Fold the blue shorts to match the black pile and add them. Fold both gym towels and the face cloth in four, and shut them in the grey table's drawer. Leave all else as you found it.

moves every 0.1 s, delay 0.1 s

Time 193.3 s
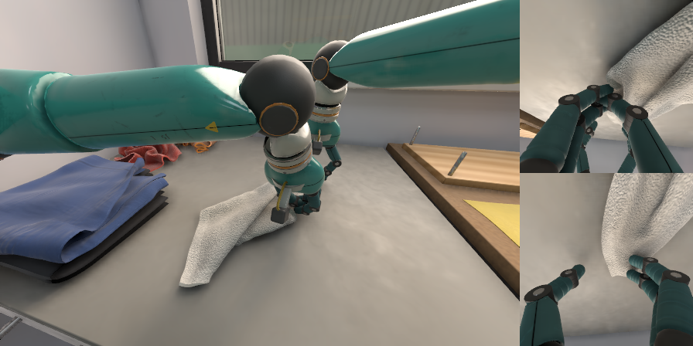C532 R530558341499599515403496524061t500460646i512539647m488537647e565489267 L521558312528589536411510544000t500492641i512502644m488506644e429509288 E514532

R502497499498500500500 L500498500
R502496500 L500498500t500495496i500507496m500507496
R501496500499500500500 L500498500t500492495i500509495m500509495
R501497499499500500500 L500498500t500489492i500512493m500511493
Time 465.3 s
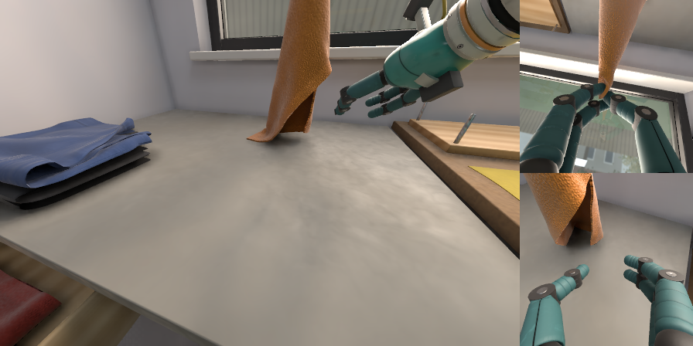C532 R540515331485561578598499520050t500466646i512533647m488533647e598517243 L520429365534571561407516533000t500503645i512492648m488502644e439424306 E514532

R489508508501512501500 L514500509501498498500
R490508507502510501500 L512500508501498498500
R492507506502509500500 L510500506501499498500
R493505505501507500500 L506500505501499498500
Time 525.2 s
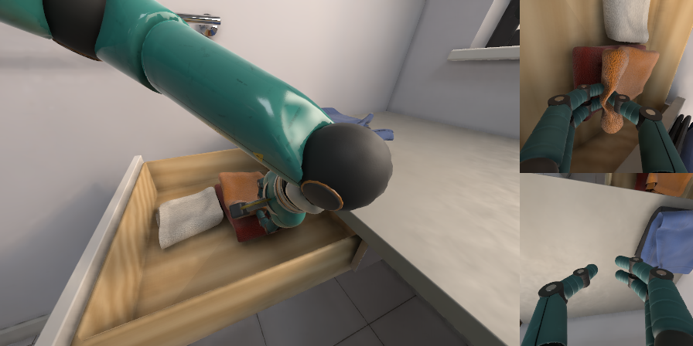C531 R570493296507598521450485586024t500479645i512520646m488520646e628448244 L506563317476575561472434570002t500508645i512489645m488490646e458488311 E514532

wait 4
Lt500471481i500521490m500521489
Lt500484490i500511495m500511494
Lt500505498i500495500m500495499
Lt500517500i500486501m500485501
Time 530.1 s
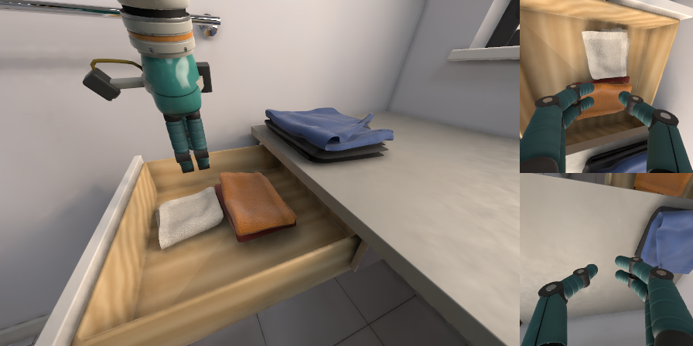C531 R570493296507598521450485586024t500479645i512520646m488520646e628448244 L475532317491595530464469588035t500526646i512475647m488475647e407460307 E514532

L487500501498500498500
L480500501497500497500
L474500500496500496500
L468501500495501496500
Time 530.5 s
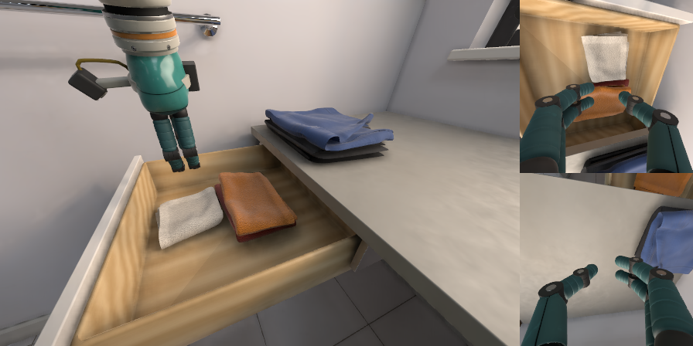C531 R569493296507598521450485586024t500479645i512520646m488520646e628448244 L470532317494596527463472589035t500526646i512475647m488475647e401459303 E514532

L464501499494501495500
L463502497494500495500
L463503495495500495500
L463503493495501495500
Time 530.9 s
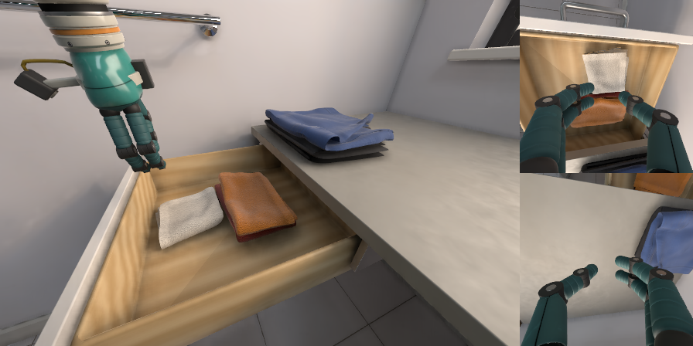C531 R569493296507598521450485585024t500479645i512520646m488520646e628448244 L456532317501598520462482591035t500526646i512475647m488475647e385454289 E514532

L464504491495501496500
L465506490496500496500
L466508489496500496500
L466510489496501496500
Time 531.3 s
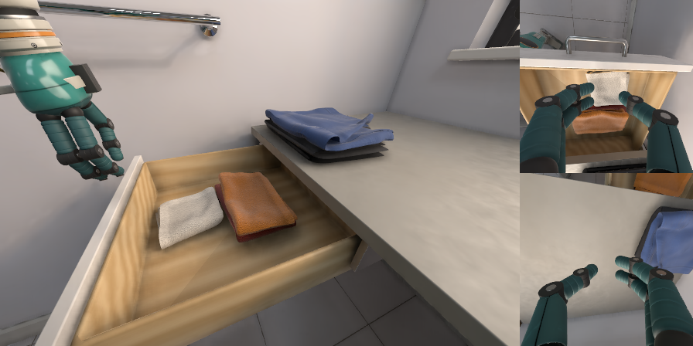C531 R570493296507598521450485586024t500479645i512520646m488520646e628448244 L440534313508599513462491592035t500526646i512475647m488475647e374448273 E514532

L467512489497501496500
L468515488497500497500
L470518489497500497500
L473522490498500496500
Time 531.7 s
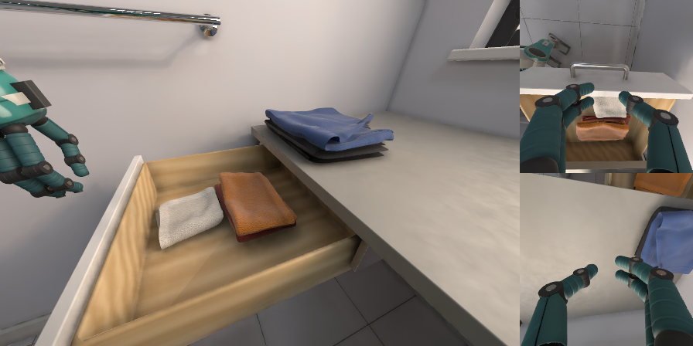C531 R570493296507598521450485586024t500479645i512520646m488520646e628448244 L426540308514599508463497593035t500526646i512475647m488475647e370442261 E514532

L477526491498500496500
L481530492498500497500
L487533493499501498500
L492535496
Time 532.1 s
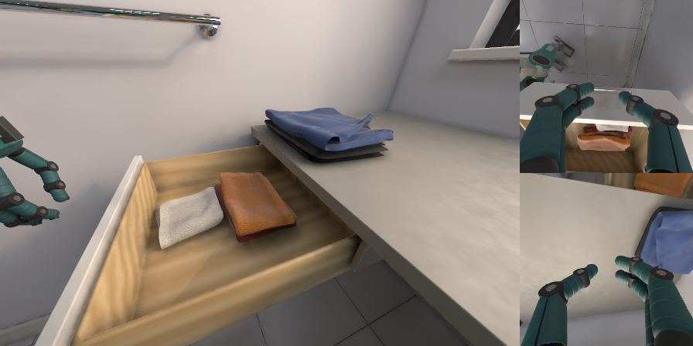C531 R570493296507598521450485586024t500479645i512520646m488520646e628448244 L416551304519598505463502593035t500526646i512475647m488475647e370442259 E514532

L496535498500500499500
L500531499
L502525500
L502519500
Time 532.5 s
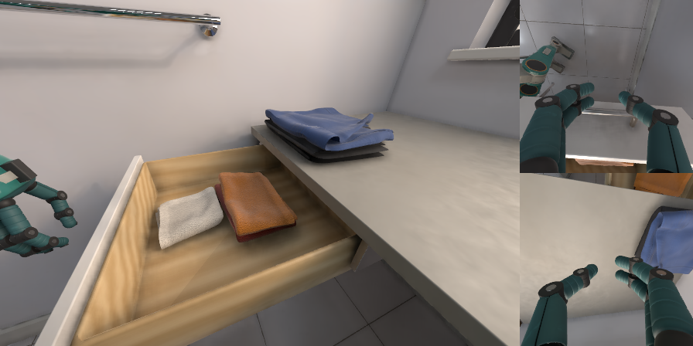C531 R570493296507598521450485586024t500479645i512520646m488520646e628448244 L414565303521598505463503593035t500526646i512475647m488475647e370449265 E514532

L502513500
hold
hold
L500500501
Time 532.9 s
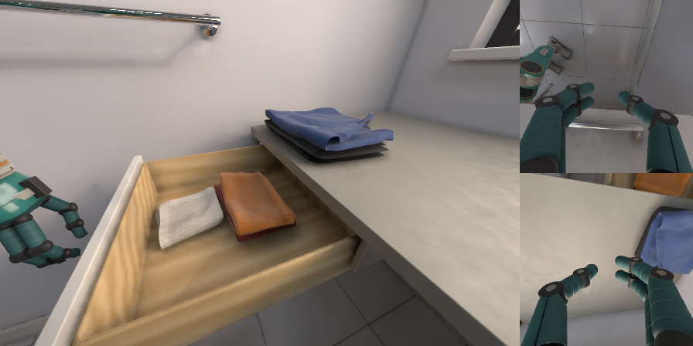C531 R570493296507598521450485586024t500479645i512520646m488520646e628448244 L415571303521598505463503593035t500526646i512475647m488475647e371454268 E514532

hold
Le502498503
L503501502
L506502505
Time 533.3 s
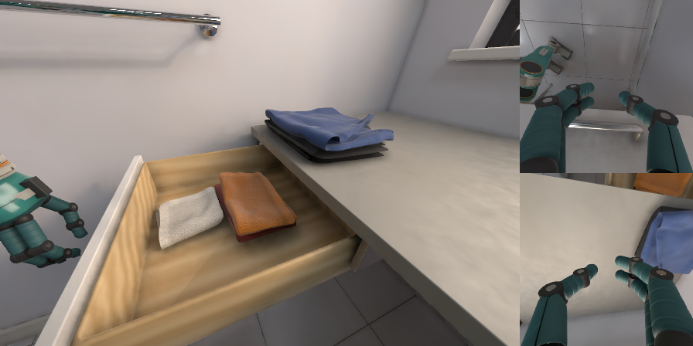C531 R570493296507598521450485586024t500479645i512520646m488520646e628448244 L415571303521598505463503593035t500526646i512475647m488475647e371453269 E514532

L508504506499500500500
L512504507
L516503509
L518501509
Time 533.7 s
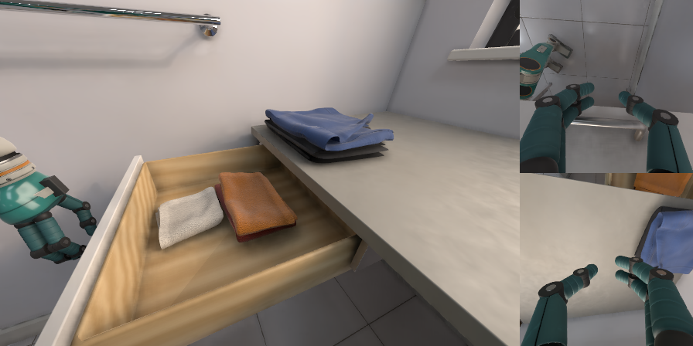C531 R570493296507598521450485586024t500479645i512520646m488520646e628448244 L419573306521598504463504593035t500526646i512475647m488475647e372456272 E514532

L519500508
L523500509
L523500510501500499500
L523499510
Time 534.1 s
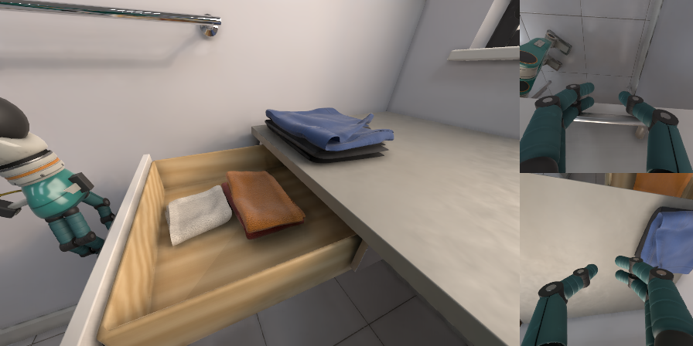C531 R570493296507598521450485586024t500479645i512520646m488520646e628448244 L427573309521598504464504593035t500526646i512475647m488475647e375459277 E514532

L522499509501499499500m500501500
L522499509
L522500509501499499500
L523500510501499499500
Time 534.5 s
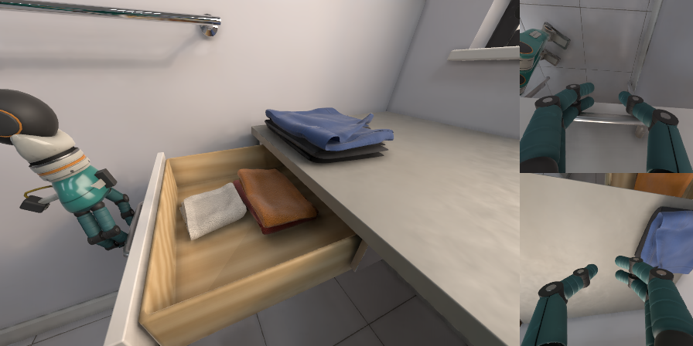C531 R570493296507598521450485586024t500479645i512520646m488520646e628448244 L435573312522597505464503593035t500526646i512475647m488474647e377463281 E514532

L523499510501499498500
L523499509e509505512
L522499509501499499500m500502500e510506512
L523499510501499498500e511508512
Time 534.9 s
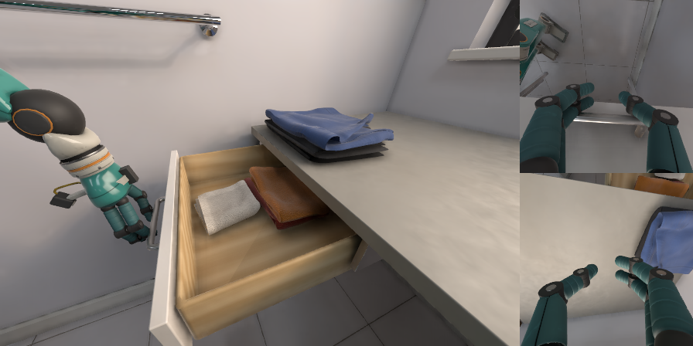C531 R569493296507598521450485586024t500479645i512520646m488520646e628448244 L444573316523597506463503593035t500526646i512475647m488474647e380466285 E514532

L522499510501499498500e510507511
L522499509
L523499509502500499500
L523499510
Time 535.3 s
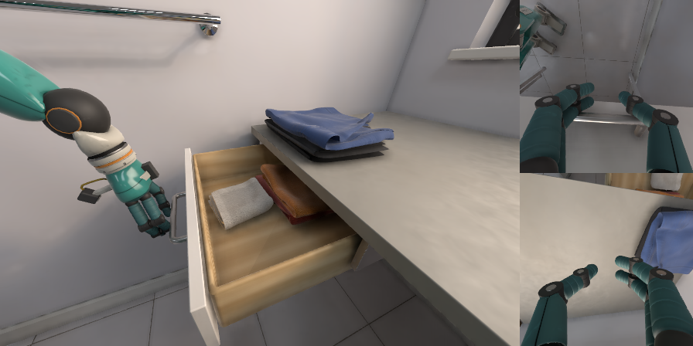C531 R570493296507598521450485586024t500479645i512520646m488520646e628448245 L453573319525597507463502593035t500526646i512475647m488474647e385468290 E514532

L522499510501499499500m500503500
L523499510
L522499510501499498500
L522499510m500503499
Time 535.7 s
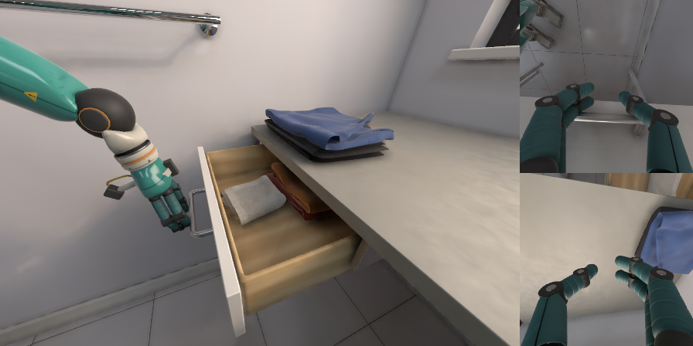C531 R570493296507597521450485586024t500479645i512520646m488520646e628448245 L461573323526596509464502593035t500526646i512475647m488474647e389472294 E514532

L522499509
L523499510501499499500
L523499510e514504510
L522499510501499499500e516504510
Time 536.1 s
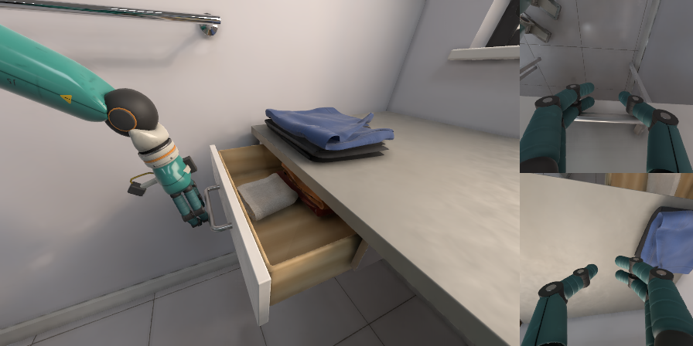C531 R570493296507598521450485586024t500479645i512520646m488520646e628448244 L470573326528596510464501593035t500526646i512475647m488475646e394475298 E514532

L522499509501499498500e515505509
L522499509
L523499510
L523498510501499499500
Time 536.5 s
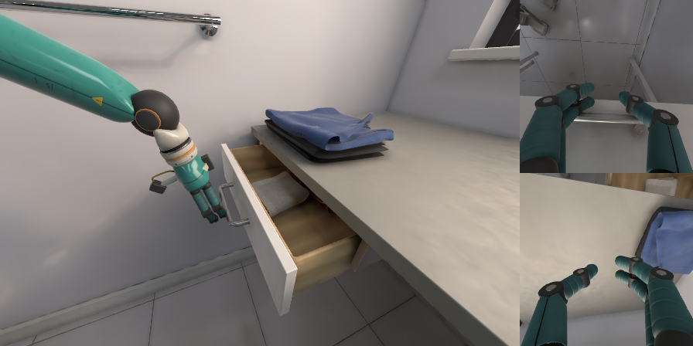C531 R569493296507598521450485586024t500479645i512520646m488520646e628448244 L478573329529595510463501593035t500526646i512475647m488475646e400477302 E514532

L522498510
L522499510501499499500
L523499510501499498500
L522498509
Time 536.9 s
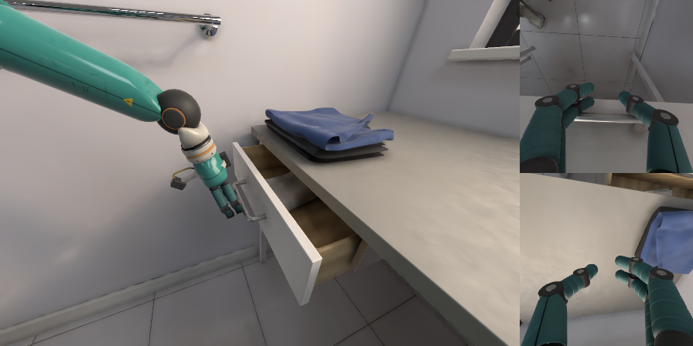C531 R570493296507598521450485586024t500479645i512520646m488520646e628448244 L487573333530595512463500593035t500526646i512475647m488475646e407480305 E514532

L519498508
L516499507m500502500
L513499506
L510498505500499499500
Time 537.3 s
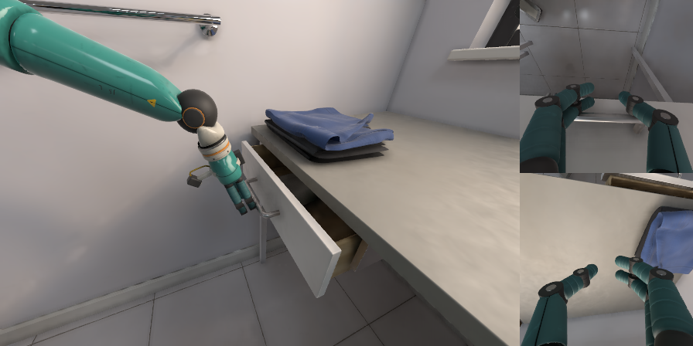C531 R570493296507598521450485586024t500479645i512520646m488520646e628448244 L494573335531594512463500593035t500526646i512475647m488475646e412482307 E514532

hold
hold
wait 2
L504498502501500499500
L507497503
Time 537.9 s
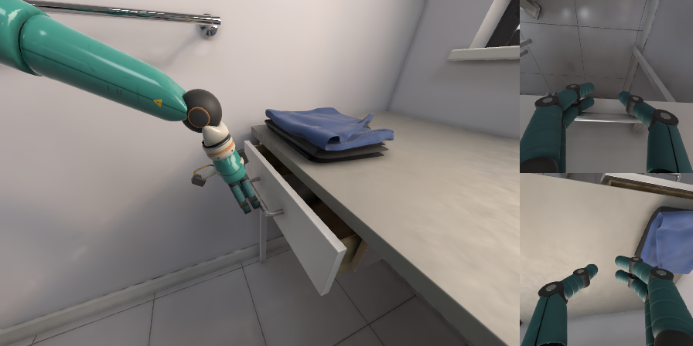C531 R570493296507598521450485586024t500479645i512520646m488520646e628448244 L495573336531594512463500593035t500526646i512475647m488475647e414483308 E514532

L508497504501499498500
L508497504e505497503
L507497503e506497503
L508497504
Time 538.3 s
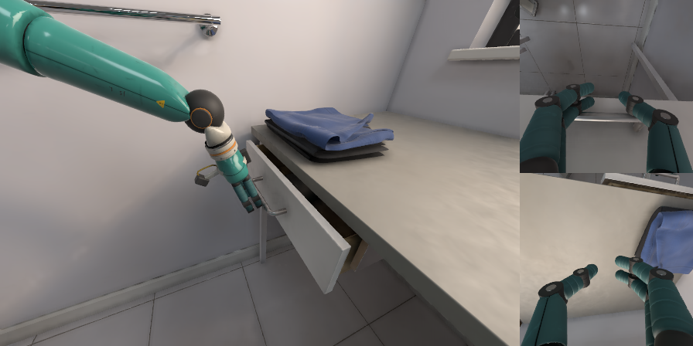C531 R570493296507598521450485586024t500479645i512520646m488520646e628448244 L497573337532594514463499593035t500526646i512475647m488475647e415483308 E514532

L508497504
L508497504
L508497504
L508497504
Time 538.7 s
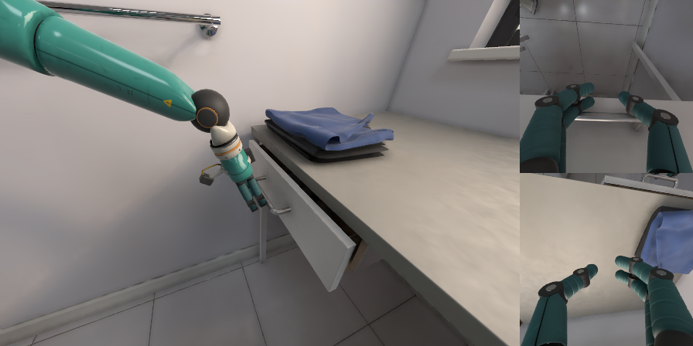C531 R570493296507598521450485586024t500479645i512520646m488520646e628448244 L500573337532594514463499593035t500526646i512475647m488475647e417483309 E514532

L508497504
L508497504
L508497504
L507497503
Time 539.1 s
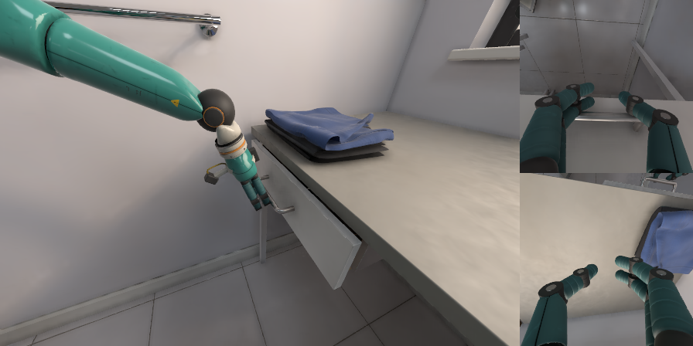C531 R570493296507598521450485586024t500479645i512520646m488520646e628448244 L502573338532594514463499593035t500526646i512475647m488475647e420484309 E514532

L506497503
L505498503
L505498503
L505497503
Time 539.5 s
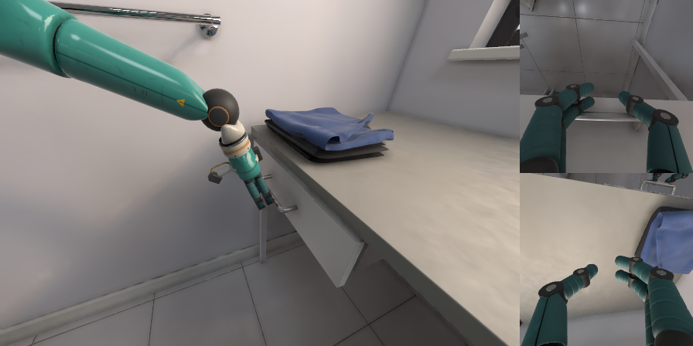C531 R570493296507598521450485586024t500479645i512520646m488520646e628448244 L504573339532594514463499593035t500526646i512475647m488475647e421484310 E514532

L505497503
L505497503
L505497503
L505498503m500501499
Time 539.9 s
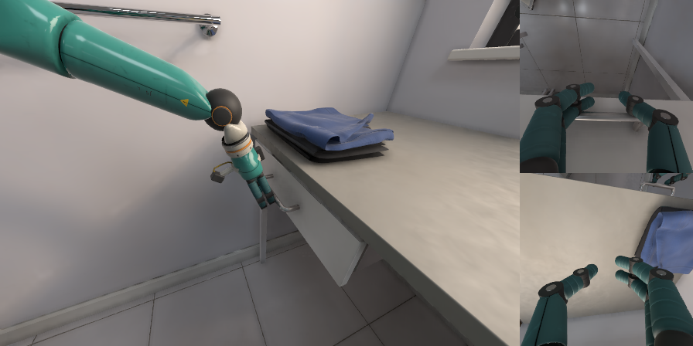C531 R570493296507598521450485586024t500479645i512520646m488520646e628448244 L505573340532594514463499593035t500526646i512475647m488475647e422484310 E514532

L505498503
L505497502
L505497502
L506497503m500501500
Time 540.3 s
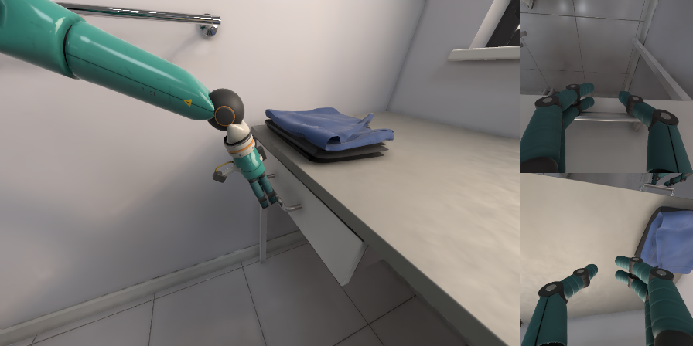C531 R570493296507598521450485586024t500479645i512520646m488520646e628448244 L506573340532594514463499593035t500526646i512475647m488475646e423485310 E514532

L507497503
L508497503
L500500500500500500500
L500500500m500502501
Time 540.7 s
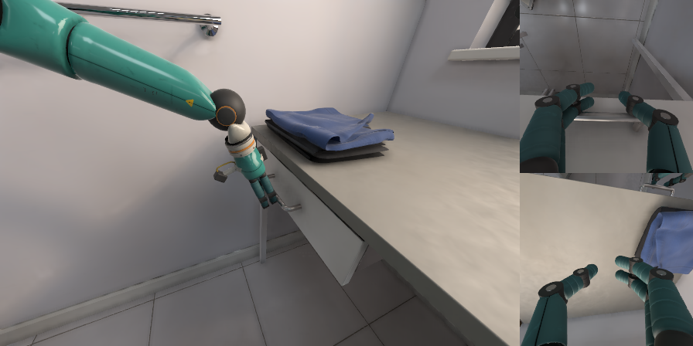C531 R569493296507597521450485586024t500479645i512520646m488520646e628448244 L506573340532594513464499593035t500526646i512475647m488475646e424485310 E514532

hold
hold
Lm500501500
hold
Rt500497500i500502500m500502500 Lt500501500i500499500m500499500
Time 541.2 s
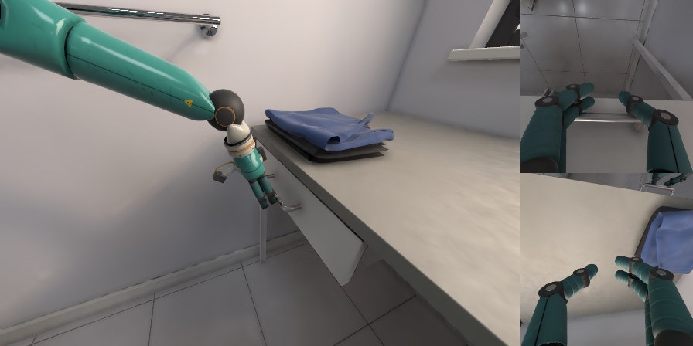C531 R570493296507598521450485586024t500479645i512520646m488520646e628448244 L506573340532594513464499593035t500526646i512475647m488475647e423485310 E514532

Rt500489500i500511500m500511500 L498499500t500510500i500490500m500490500
Rt500481500i500519500m500519500 L494499498t500518500i500482500m500479499
Rt500475500i500525500m500525500 L489498495499499501500t500521500i500479500m500471498
L483497493m500480499
Ri500512500m500512500 L479495492499499501500m500492500
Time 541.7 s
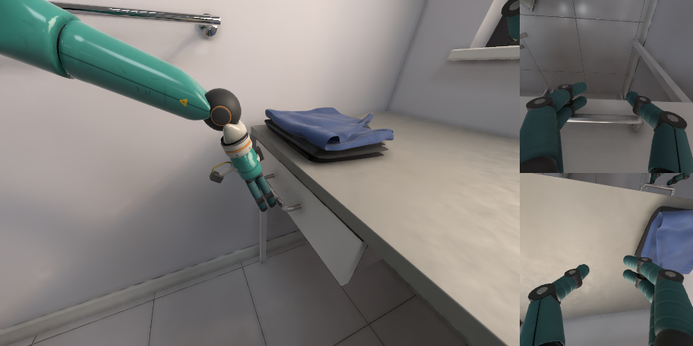C531 R570493296507598521450485586056t500463646i512536647m488536647e628448244 L503573339532594513463499593064t500541646i512461647m488459647e421484310 E514532

L476493490m500501501
L475489489499499501500m500503500
L476487489i500499500m500502500
L478484490500500501500
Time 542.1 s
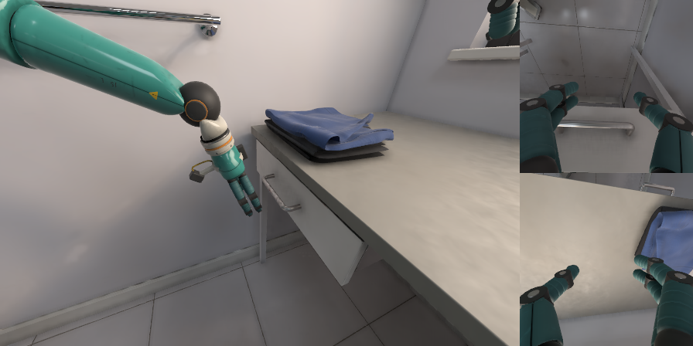C531 R570493296507598521450485586079t500451645i512547647m488547647e628448244 L494569335530594513462500593080t500549646i512453647m488451647e412481307 E514532

L480482491500500502500
L482479491e484480494
L484477491500500502500
L485476492
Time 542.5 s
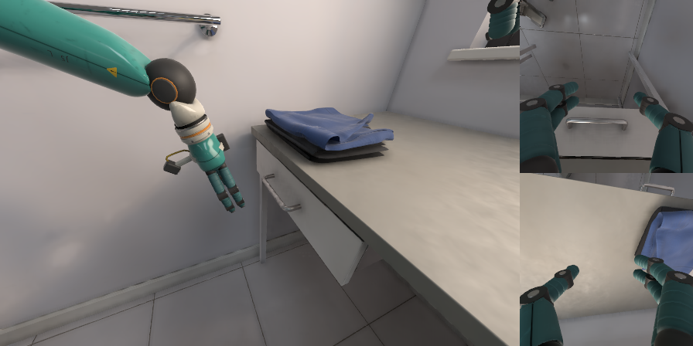C531 R570493296507598521450485586079t500451645i512547647m488547647e628448244 L485562331528595513462499592080t500549646i512452647m488452647e403474304 E514532

L487475492500500501500
L489474493500500501500
L491474494501500501500
L494472494501500501500
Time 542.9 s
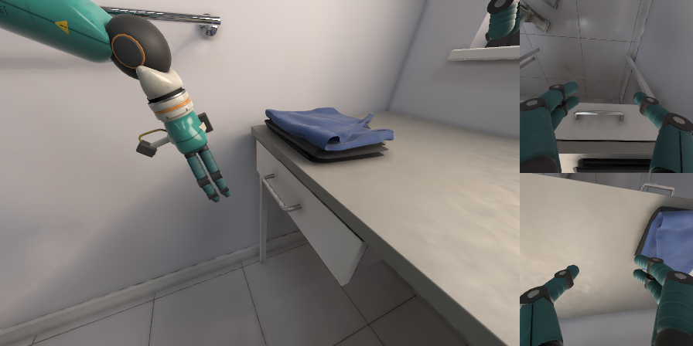C531 R570493296507598521450485586079t500451645i512547647m488547647e628448244 L479551327527595513462498592080t500549646i512452647m488452647e397466301 E514532

L496471495501500501500
L497471496e493482494
L497471496501500500500e493482493
L498472496e493484493
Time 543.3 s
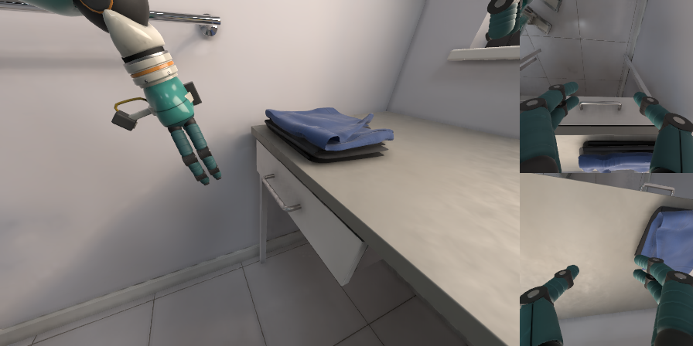C531 R570493296507598521450485586079t500451645i512547647m488547647e628448244 L477539325525596515462496592080t500549646i512452647m488452647e393459297 E514532

L499471496501500500500e496486494
L500474497501500500500e495486494
L500477498e496490495
L500483498501500500500e496494496
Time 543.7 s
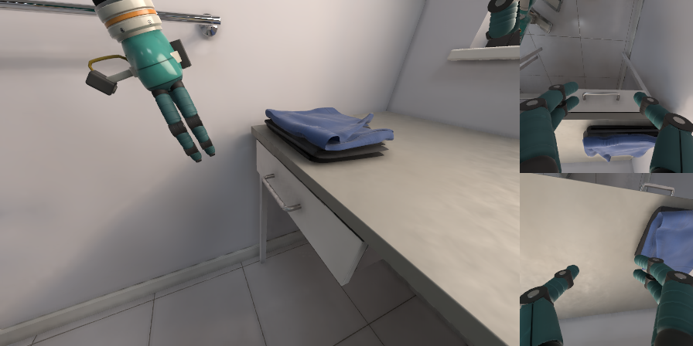C531 R570493296507597521450485586079t500451645i512547647m488547647e628448244 L476526324526595517462494592080t500549646i512452647m488452647e391452295 E514532

L500488498e497495497
L501492500
hold
L500500500
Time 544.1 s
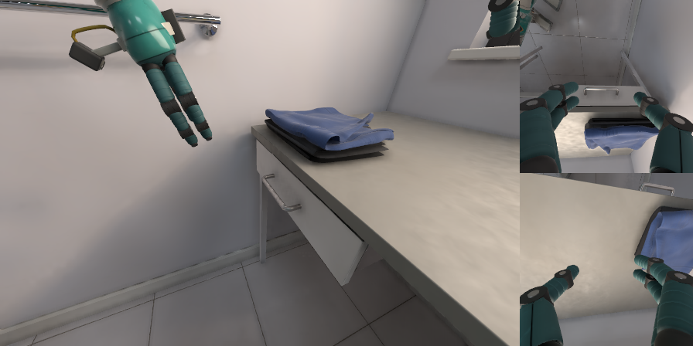C531 R570493296507597521450485586079t500451645i512548647m488547647e628448244 L476520323526595518462493592080t500549646i512452647m488452647e390450293 E514532

hold
hold
hold
hold
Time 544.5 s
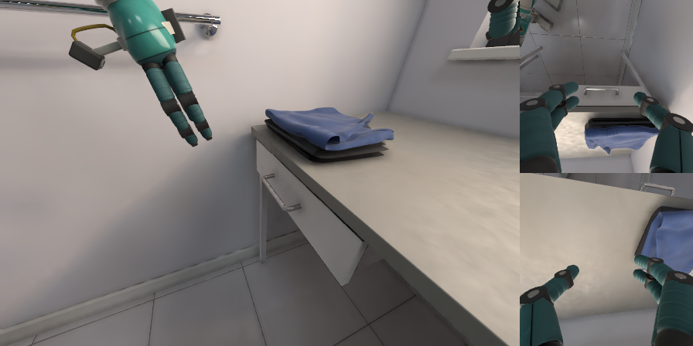C531 R570493296507598521450485586079t500451645i512548647m488547647e628448244 L476520323526595518462493592080t500549646i512452647m488452647e390450293 E514532

hold
hold
hold
hold
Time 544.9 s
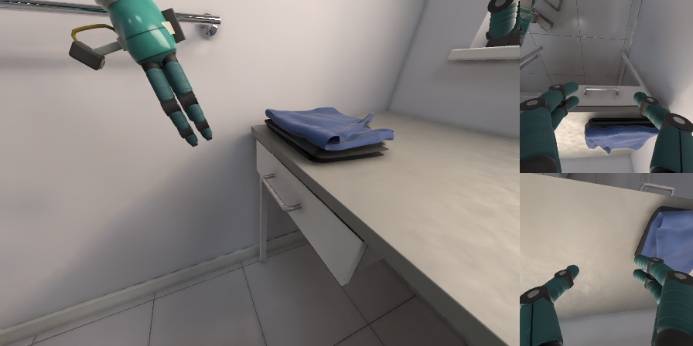C531 R570493296507598521450485586079t500451645i512548647m488547647e628448244 L476521323526595518462493592080t500549646i512452647m488452647e390450293 E514532

done
